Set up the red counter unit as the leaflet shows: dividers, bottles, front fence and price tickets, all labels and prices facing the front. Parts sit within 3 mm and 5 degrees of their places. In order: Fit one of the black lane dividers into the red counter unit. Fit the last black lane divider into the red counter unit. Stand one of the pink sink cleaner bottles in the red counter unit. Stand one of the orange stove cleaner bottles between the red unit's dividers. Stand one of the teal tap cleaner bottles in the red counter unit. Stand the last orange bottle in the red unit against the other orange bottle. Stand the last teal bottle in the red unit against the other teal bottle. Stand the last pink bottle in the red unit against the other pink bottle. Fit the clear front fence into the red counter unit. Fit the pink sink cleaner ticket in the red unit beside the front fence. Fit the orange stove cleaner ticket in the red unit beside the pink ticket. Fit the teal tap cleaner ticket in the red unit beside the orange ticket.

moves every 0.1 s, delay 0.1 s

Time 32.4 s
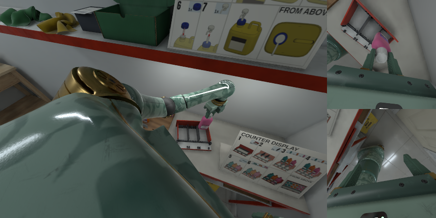C552 R600654220501600500554499416110e580593151 L570638346499600500590501544032e502593325 E557551

hold
L499500500
hold
hold
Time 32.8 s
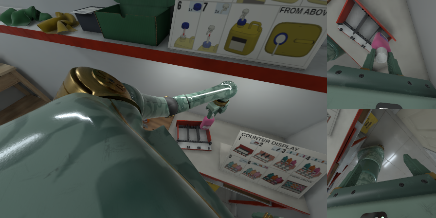C552 R600654220501600500554499416110e580593151 L573639346500600500589500545032e504592325 E557551

L500503500
L499509500500499500500
L499518499
L499525499
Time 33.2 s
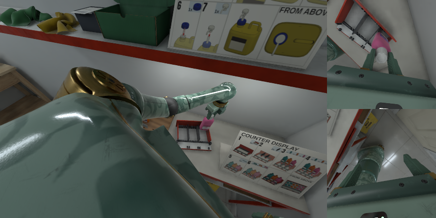C552 R600654220501600500554499416110e580593151 L573644346500600500589500546032e504592324 E557551

L499528499
L499526500500500500500
L499519500
L500512500
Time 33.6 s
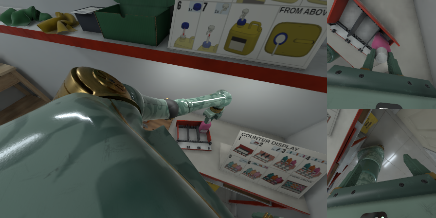C552 R600654220501600500554499416110e580593151 L572654346500600500589500545032e504593323 E557551

L500505500
hold
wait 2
L499500499
L499502499
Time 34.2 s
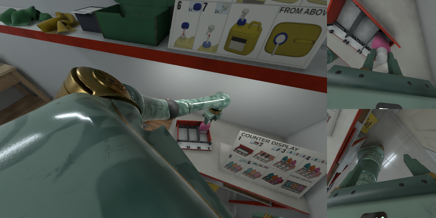C552 R600654220501600500554499416110e580593151 L572657347500600500589500545032e505593322 E557551

hold
L499502500500500500510
L500502500500500500508
L500502500
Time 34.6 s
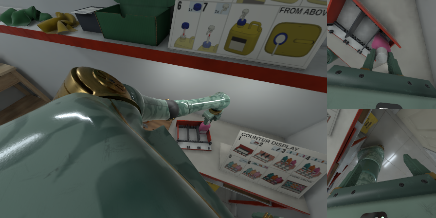C552 R600654220501600500554499416110e580593151 L572657347500600500589500545039e505593322 E557551

hold
L499498499
L499493499
L499487500
